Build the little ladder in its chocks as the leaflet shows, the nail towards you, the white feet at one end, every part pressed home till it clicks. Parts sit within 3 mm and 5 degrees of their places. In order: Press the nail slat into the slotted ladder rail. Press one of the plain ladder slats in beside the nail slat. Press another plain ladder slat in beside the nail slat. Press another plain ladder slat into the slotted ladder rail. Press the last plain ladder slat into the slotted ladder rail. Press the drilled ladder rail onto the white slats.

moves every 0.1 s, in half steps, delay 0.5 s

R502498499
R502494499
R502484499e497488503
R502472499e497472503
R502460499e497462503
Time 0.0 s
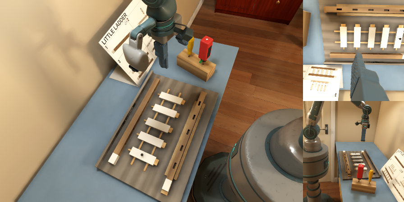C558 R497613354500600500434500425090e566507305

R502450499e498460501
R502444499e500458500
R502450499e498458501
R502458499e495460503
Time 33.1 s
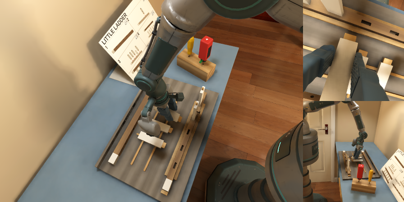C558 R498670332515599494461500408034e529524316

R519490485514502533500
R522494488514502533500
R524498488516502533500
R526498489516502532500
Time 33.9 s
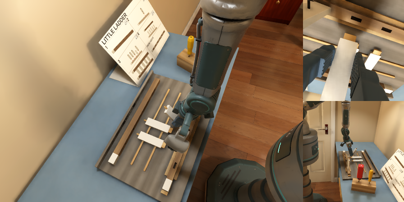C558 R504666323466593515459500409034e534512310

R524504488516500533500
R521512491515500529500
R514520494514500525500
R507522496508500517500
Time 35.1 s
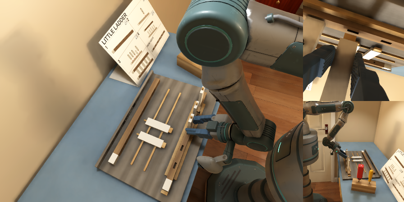C558 R514671319429562534457500409034e520548314

R500506500
R502506501
R502506501
R502506499
R502506499
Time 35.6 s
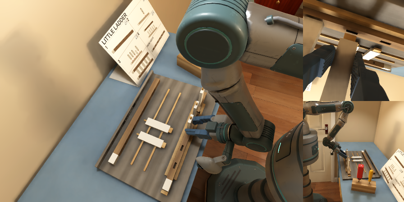C558 R513672318429562533457500410034e520548314

R502506501
R502508501
R504508499
R504508499
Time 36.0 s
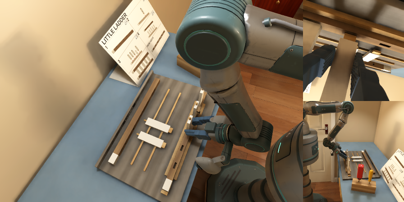C558 R513674318429563533458500409034e519550314

R502508499
R502506501500500500500
R502510501
R502514501
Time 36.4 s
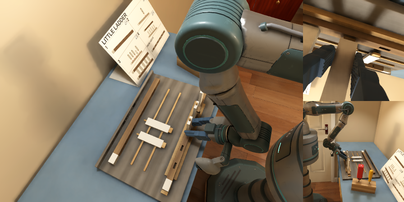C558 R513676318429562533458500409034e519553314

hold
R502508499
R502504501
R502500499
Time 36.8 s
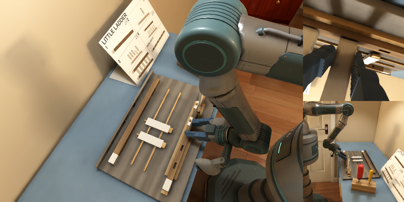C558 R513677318429561534458500409034e519554314

R502498499
hold
hold
R504498499500500500512
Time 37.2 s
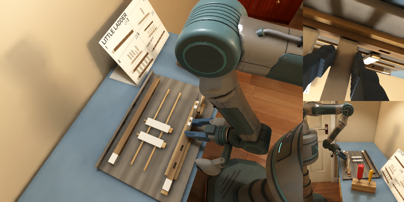C558 R513677319429562533458500409034e519554314

hold
hold
hold
R502490499497500495500
R502476494495500488500
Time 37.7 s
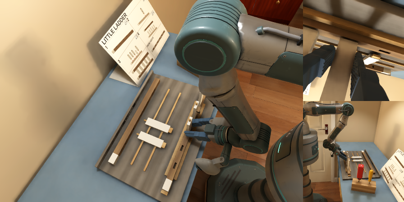C558 R513677319429562533458500409034e519554314

R502460492491500481500
R506452493487500473500
R505448495484502467500
R505444497483502464500
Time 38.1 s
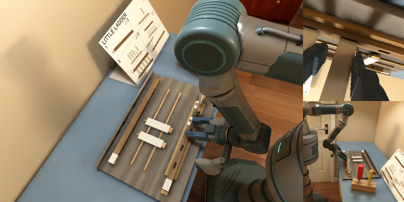C558 R513677318429563533458500409046e519552314

R502438499481502465500
R502436499481502465500
R499440502481500465500
R493446502481500465500
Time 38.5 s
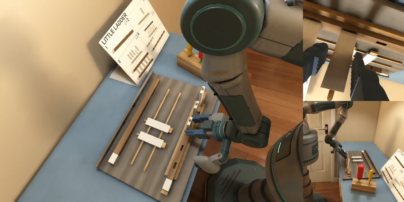C558 R514669317441576528457500410046e525527310

R481460507481502464500
R467476514481502464500
R456492517481500464500
R451502519483498466500
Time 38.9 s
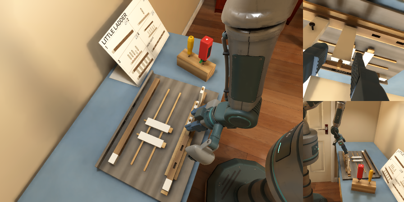C558 R514656317462591518456499410046e540500305

R454512516483498466500
R463522513483500466500
R468534510483500466500
R473544509483498466500
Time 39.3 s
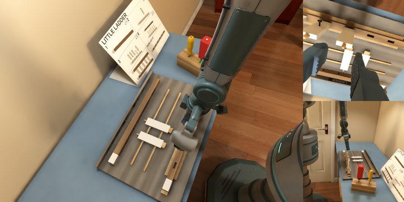C558 R509649319488599505455499411046e544496304

R474552509484498467500
R475558508484498467500
R473564507484498467500
R471566508484498468500
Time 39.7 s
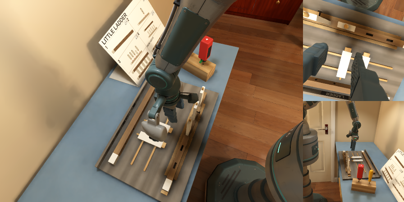C558 R499653322514599492455499411046e534511309

R475560508487498473500
R481546507491498481500
R491528504494500490500
R499510502499500498500
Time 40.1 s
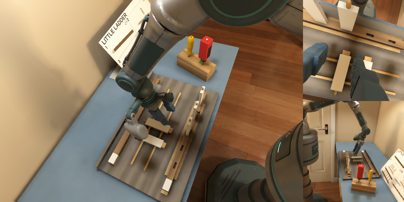C558 R492665324540590481456500410046e522539313

hold
hold
hold
R502514501
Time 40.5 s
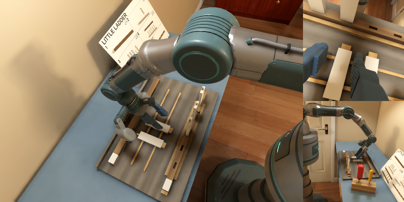C558 R486677326556578474458500409046e518567315

R502528501
R502536499
R502532499499502502500
R504526499
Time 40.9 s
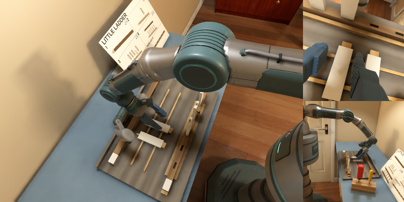C558 R486677326557578474458500409046e518568315

R504518501501500502496
R506508502
R505500504
hold
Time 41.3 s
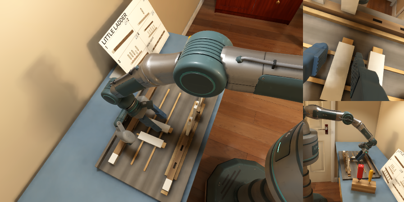C558 R486684326557578474457500410046e519576315

hold
R504496499500500500478
hold
hold
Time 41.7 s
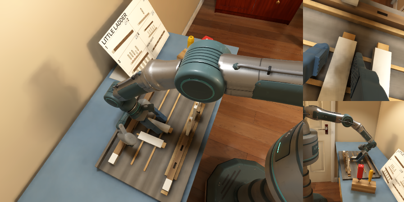C558 R486688326556579474457500410042e519578315

hold
R502494499
R502474499
R505454497501500504500
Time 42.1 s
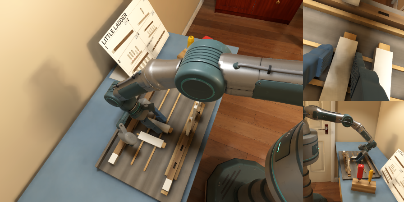C558 R486688327556579474457500410034e519578315

R506448487504502514500
R509452474510504524500
R511460468513504529500
R511468470514504531500
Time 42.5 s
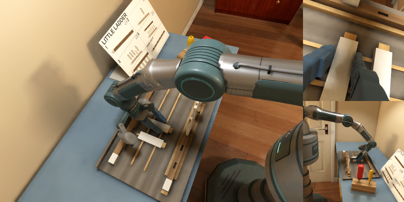C558 R486686326556579474457500410034e519576315

R510474472514506533500
R508474471516506533500
R508474473516504532500
R508474473516502532500
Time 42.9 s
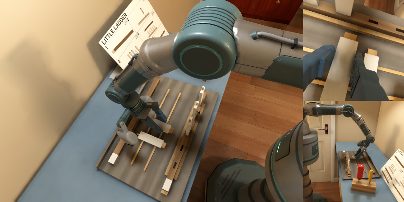C558 R487676322542588478455499411034e519549313

R509474474514502533500
R509474476514502533500
R510478478516502532500
R514482481518502532500
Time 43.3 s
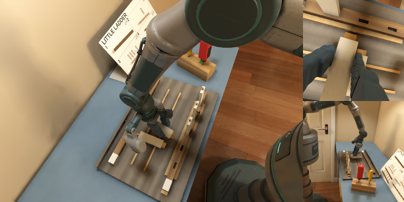C558 R489672315519597488452498412034e523528307

R517488484518502532500
R520492487516502532500
R524494490517502530500
R526496491519502530500
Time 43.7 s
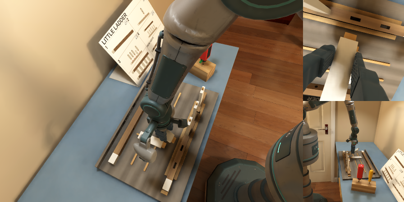C558 R491667310494600499452496412034e528515301

R526498489520500531500
R526498489520498531500
R528496489520498531500
R526496491520496531500
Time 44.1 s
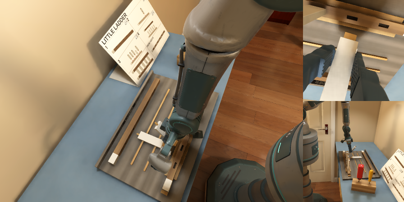C558 R494666307471595511452495413034e529511296

R526498491520494531500
R524502490520494531500
R519512491517496530500
R514522494514498525500
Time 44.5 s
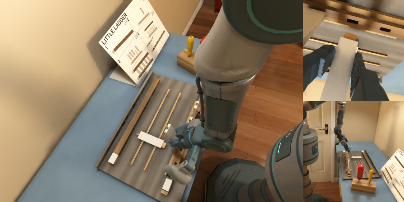C558 R500666304451584524453497412034e524518290

R509522498508498515500
R504518499
hold
hold
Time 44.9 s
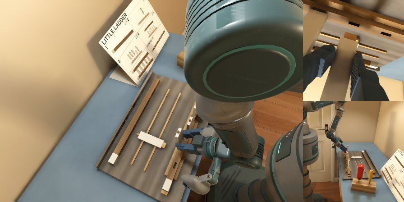C558 R505667302433567532457500410034e516535285

R502498501
hold
hold
hold
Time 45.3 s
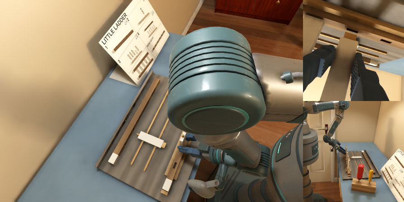C558 R505671301429562533458500409034e513546283

R502500501
R502504499499500502500
R502506499
R502506501499500502500
R504506501
R504506501
R504508499
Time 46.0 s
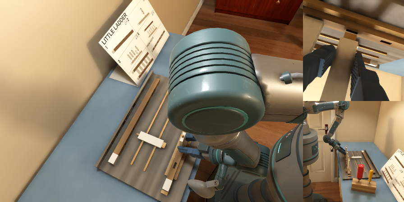C558 R505672301429562533458500409034e512547283

R502508499
R502508499
R504506501
R504506501
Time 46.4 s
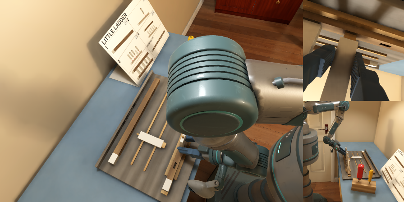C558 R505674301428561533458499409034e512549284

R504506501
R502510499
R502514501
hold
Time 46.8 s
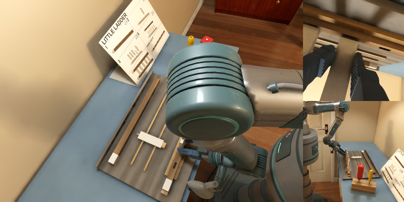C558 R505676301428561533458499409034e512552283

R504508501
R504504501
R504498501
hold
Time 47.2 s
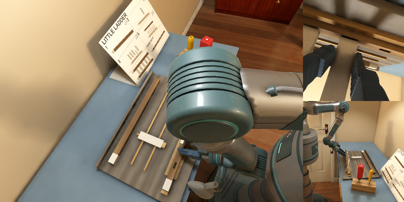C558 R505676301428560534458500409034e511553283

R504496499
hold
hold
R504496499498500499512
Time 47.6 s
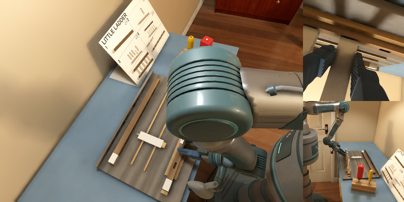C558 R505676301428561533458499409034e512552283

hold
hold
hold
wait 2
R502490499499502498500
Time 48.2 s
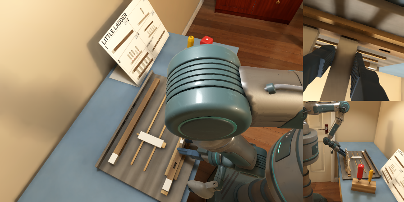C558 R505676301428561533458499409034e512552284

R504476495497502489500
R504462493491500481500
R506454493487500473500
R505448497482502468500
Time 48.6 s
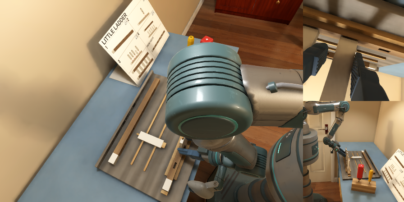C558 R505676301428562533458499409046e512552284

R505444497480504467500
R504440499478506467500
R502436499476506468500
R498438499476506468500
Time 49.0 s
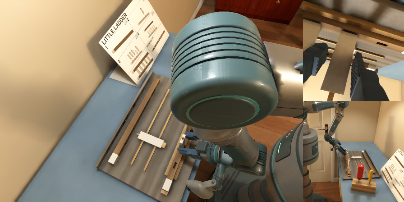C558 R506669300437572530457499410046e516534284

R493446504478504467500
R481462507478502467500
R468478512478502467500
R458492517478502467500
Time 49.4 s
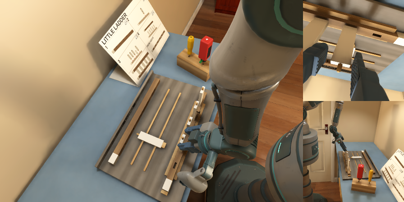C558 R506657300458589519453496412046e531506288

R455500519480500467500
R458510517480498467500
R463520514483496466500
R467532514483496466500
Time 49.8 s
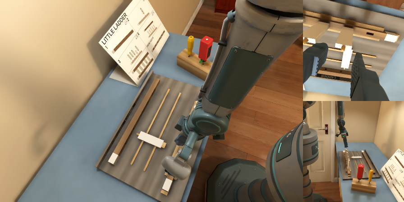C558 R502649301481598505450494414046e541495292

R472542511483496466500
R474552509484494467500
R473560509484494468500
R471566508484494468500
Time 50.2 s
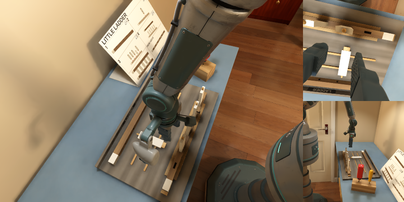C558 R492651305507599491449495414046e534505298

R470568512486492469500
R474560511489492474500
R481546507492494483500
R491528504496496491500
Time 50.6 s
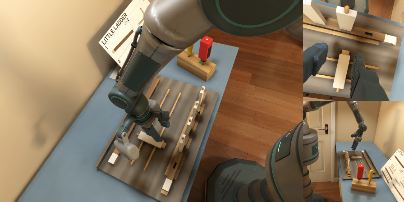C558 R485662307533592480452498412046e521529303

R498510501
hold
R502496501499500502500
hold
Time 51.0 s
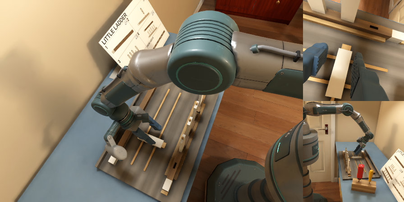C558 R479676310552582475456500410046e515561305

hold
R504512499
R504528499
R504536499
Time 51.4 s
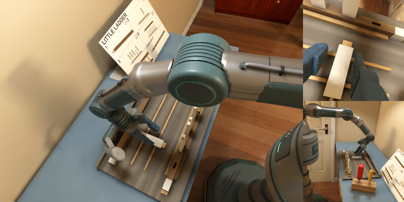C558 R478677310553581475457500410046e515566305

R502534499
R504526499
R504518499500500500496
R504508501
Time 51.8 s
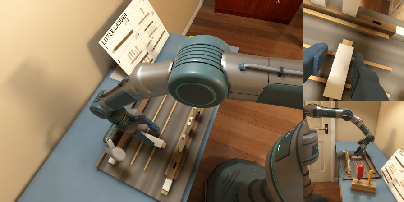C558 R478681310553581474457500410046e515569305

R505502504
hold
R504496501
hold
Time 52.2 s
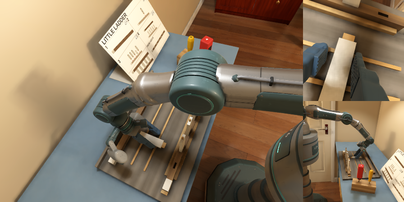C558 R478687310554580474457500410046e516577305

R504496499500500500478
hold
hold
hold
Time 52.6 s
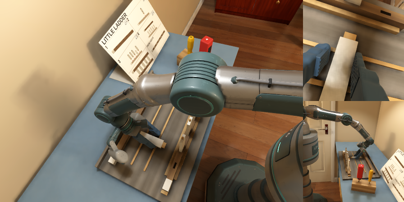C558 R478688310554580474457500410042e516577305

R504484499
R504462499501500502500
R502448492504502509500
R506448479505506520500
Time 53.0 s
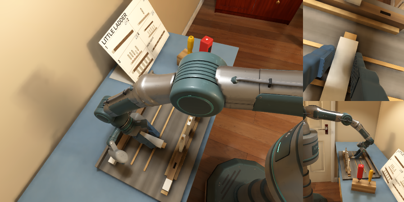C558 R478688310554580474457500410034e516577305

R509456467509510527500
R510464465512512530500
R509470467514510533500
R508474471514508533500
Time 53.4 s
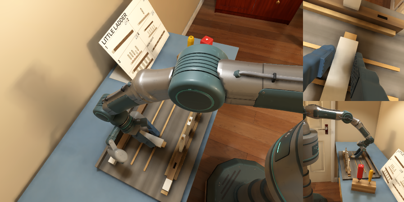C558 R478682310551582475456500410034e515567305

R508474473514508531500
R508474473514508531500
R508472471516506532500
R509474474516506532500
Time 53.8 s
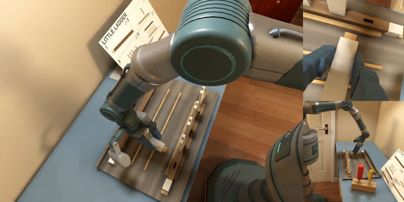C558 R480674302529593479450496413034e517539301

R509476476518504532500
R512480479518504532500
R516484480518504532500
R521490485520502531500
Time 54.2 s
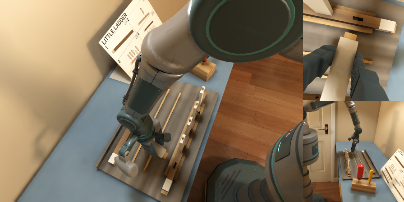C558 R481669296505599489447493416034e522522294

R524494488520502531500
R527496491520500531500
R527496491523498529500
R527498491523496527500
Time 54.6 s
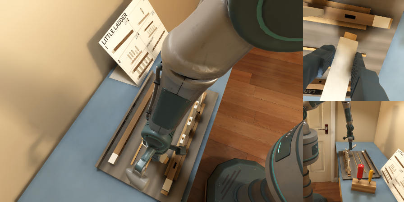C558 R484666291481598502446491416034e526513286

R528498489525496528500
R526496491525494530500
R526496491523490529500
R526498491523490527500
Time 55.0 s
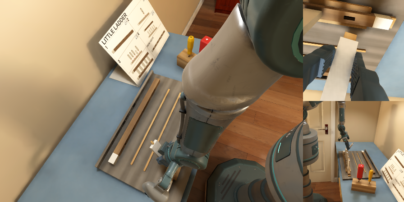C558 R489665288459590516448492415034e525513278

R521506491522492527500
R517518492518496526500
R512522495511500520500
R505520497
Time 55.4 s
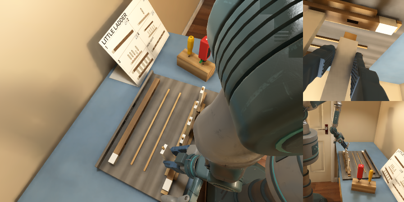C558 R494665286441576528454497411034e520523267

R504514501
hold
hold
hold
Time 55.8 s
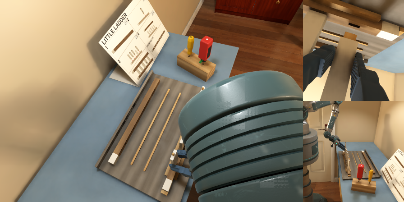C558 R497669284428560534457500410034e515541257

R501498498499498502500
R499500498
R501504498
R502506499499500502500
